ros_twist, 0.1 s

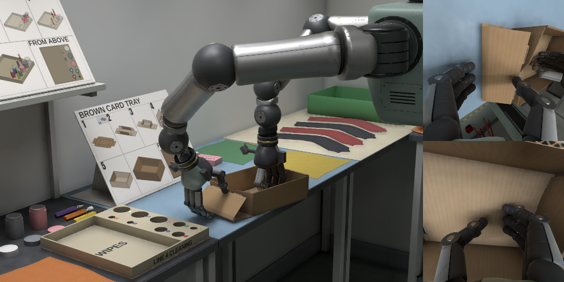R 471 -37 19, 0 -3 -100, -7 -100 3, 26, tips 0 -20 142, 23 24 145, 0 24 145, -23 24 145. L 534 161 43, -18 -53 -83, -24 -79 56, 68, tips 0 44 145, 23 -41 147, 0 -41 147, -23 -42 146. Base. Camera -358 1613 646, 51 -82 -25, -85 -52 -1

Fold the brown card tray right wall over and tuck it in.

right_twist: {linear: {x: 0.000, y: 0.000, z: 0.000}, angular: {x: 0.00, y: 0.00, z: 0.00}}
right_gripper: {position: 0.038}
right_thumb: {thumb_x: 0.000, thumb_y: 0.000, thumb_z: 0.000}
right_index: {index_x: 0.000, index_y: 0.000, index_z: 0.000}
right_middle: {middle_x: 0.000, middle_y: 0.000, middle_z: 0.000}
right_ring: {ring_x: 0.000, ring_y: 0.000, ring_z: 0.000}
left_twist: {linear: {x: -0.005, y: -0.014, z: 0.000}, angular: {x: 0.07, y: -0.05, z: 0.01}}
left_gripper: {position: 0.068}
left_thumb: {thumb_x: 0.000, thumb_y: 0.000, thumb_z: 0.000}
left_index: {index_x: 0.000, index_y: 0.000, index_z: 0.000}
left_middle: {middle_x: 0.000, middle_y: 0.000, middle_z: 0.000}
left_ring: {ring_x: 0.000, ring_y: 0.000, ring_z: 0.000}
cmd_vel: {linear: {x: 0.000, y: 0.000}, angular: {z: 0.00}}
